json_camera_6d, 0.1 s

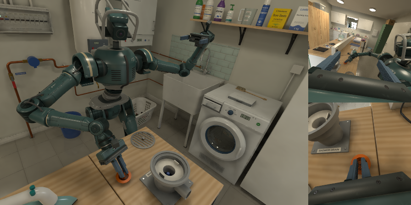R -123 280 631, 44 90 5, -58 33 -74, 11. L 203 -344 867, -68 35 -65, -74 -39 55, 110. Base. Camera 595, 11 -87 -48
{"right": {"position": [-0.123, 0.280, 0.631], "rotation": [0.683, -0.296, -0.667, -0.581, 0.332, -0.743], "gripper": 0.011}, "left": {"position": [0.203, -0.344, 0.867], "rotation": [0.056, -0.850, -0.523, -0.735, -0.390, 0.555], "gripper": 0.110}, "base": [0.000, 0.000, 0.000]}

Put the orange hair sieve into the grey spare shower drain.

{"right": {"position": [-0.122, 0.278, 0.629], "rotation": [0.683, -0.296, -0.667, -0.582, 0.331, -0.743], "gripper": 0.007}, "left": {"position": [0.203, -0.344, 0.867], "rotation": [0.056, -0.850, -0.523, -0.735, -0.389, 0.555], "gripper": 0.110}, "base": [0.000, 0.000, 0.000]}
